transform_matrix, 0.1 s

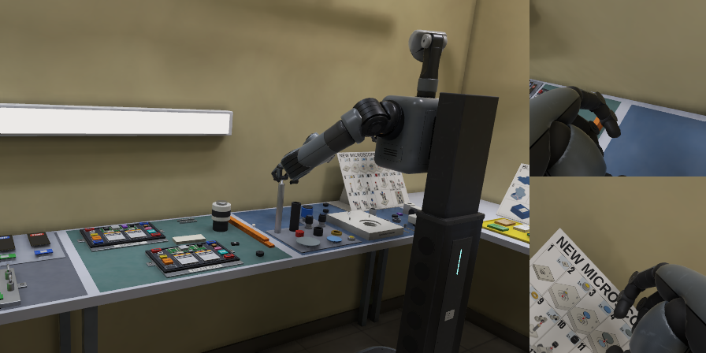R 561 -386 325, 0 0 -100, 98 22 0, 16, tips 17 24 108, 26 69 109, 6 44 75, -13 40 67. L 572 172 157, 5 1 -100, -56 -83 -3, 24, tips 17 -18 108, 26 -74 109, 6 -44 75, -13 -40 67. Base. Camera -945 1305 588, 81 -55 -21, -54 -84 8
right matrix: -0.218 0.976 -0.003 0.561 0.976 0.218 -0.003 -0.386 -0.002 -0.004 -1.000 0.325; gripper: 0.016; thumb: 0.017 0.024 0.108; index: 0.026 0.069 0.109; middle: 0.006 0.044 0.075; ring: -0.013 0.040 0.067
left matrix: 0.826 -0.561 0.053 0.572 -0.562 -0.827 0.005 0.172 0.041 -0.034 -0.999 0.157; gripper: 0.024; thumb: 0.017 -0.018 0.108; index: 0.026 -0.074 0.109; middle: 0.006 -0.044 0.075; ring: -0.013 -0.040 0.067
base: 0.000 0.000 0.000

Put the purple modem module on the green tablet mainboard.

right matrix: -0.218 0.976 -0.004 0.561 0.976 0.218 -0.002 -0.386 -0.001 -0.004 -1.000 0.325
left matrix: 0.901 -0.424 0.086 0.573 -0.423 -0.905 -0.030 0.122 0.091 -0.009 -0.996 0.139; ring: -0.013 -0.040 0.066
